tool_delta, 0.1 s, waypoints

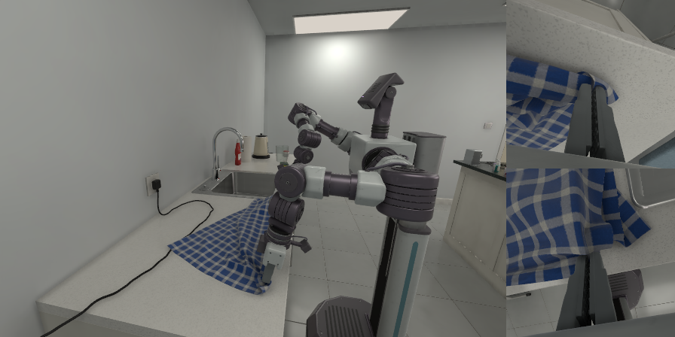R 165 418 1034, -30 95 7, 21 0 98, 3. L 39 459 518, -20 98 2, -16 -2 -99, 3. Camera 1387, 0 26 97, 100 -1 0

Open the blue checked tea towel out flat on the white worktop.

R501501499500499501501 L500500501500499500502
